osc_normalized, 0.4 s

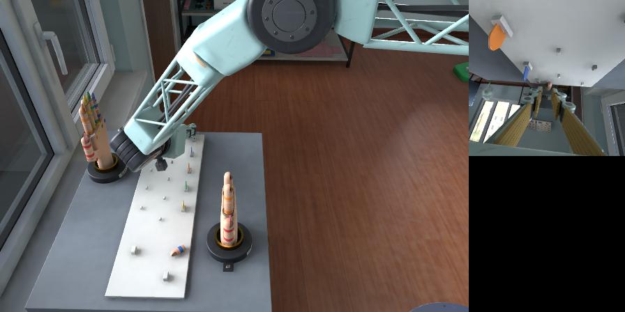R 909 -506 826, -18 -84 -50, 98 -21 0, 26. Base. Camera 741 404 1544, 1 -74 -67, -100 -2 1

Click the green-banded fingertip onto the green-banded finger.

[-0.005, -0.017, -0.057, 0.000, 0.000, 0.000, 0.70, 0.000, 0.000, 0.000]
